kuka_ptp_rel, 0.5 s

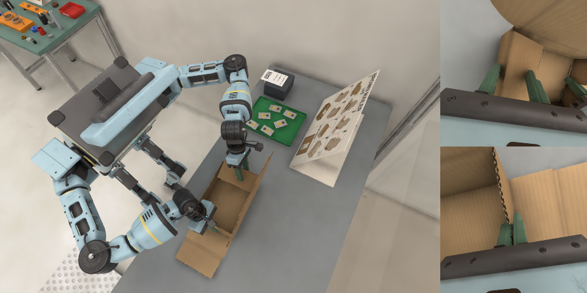R joints 117 30 -84 103 61 -82 67, 597 -97 838, 45 6 -89, 11 -99 -1, 3. L joints 134 40 -93 105 84 -71 76, 579 132 900, 35 -22 -91, 10 -96 27, 47. Torso joints 301. Base. Camera 814 -255 1864, -34 39 -86, 82 56 -7

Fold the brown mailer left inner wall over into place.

R: PTP_REL {A1 0.60, A2 -0.03, A3 0.05, A4 0.26, A5 0.33, A6 -0.34, A7 0.19}
R: GRIP(0.0)
L: PTP_REL {A1 3.01, A2 -4.95, A3 -7.26, A4 1.03, A5 -6.81, A6 -6.37, A7 3.73}
L: GRIP(45.4)
SET_torso({t1 -3.3})
SET_base({forward 0.1, left -0.2, turn_left -0.04})
